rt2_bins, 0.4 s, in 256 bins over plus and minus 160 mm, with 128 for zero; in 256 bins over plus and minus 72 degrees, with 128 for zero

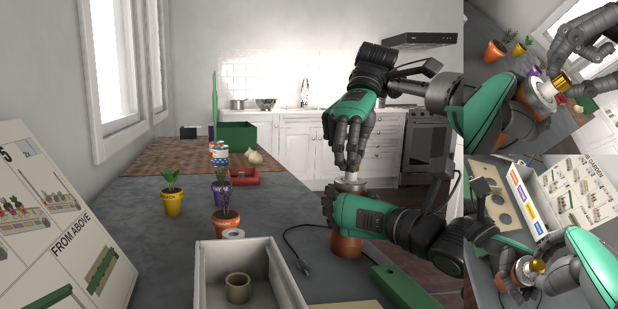R 436 -104 174, 4 3 -100, 74 67 5, 20, tips 15 30 124, 24 65 125, 6 65 125, -10 42 57, -22 41 52. L 431 -146 106, -17 -98 -3, -98 18 -1, 9, tips 16 -34 122, 22 -61 124, 4 -53 123, -12 -59 122, -27 -63 108. Base. Camera 683 412 299, -6 -98 -20, -100 6 -1

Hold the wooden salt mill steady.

0 128 129 128 129 128 47 241 128 128 128 128 128 128 128 128 128 128 128 128 128 128 128 128 128 128 128 128 128 255 129 128 128 128 128 128 128 128 128 128 128 128 128 128 128 128 128 128
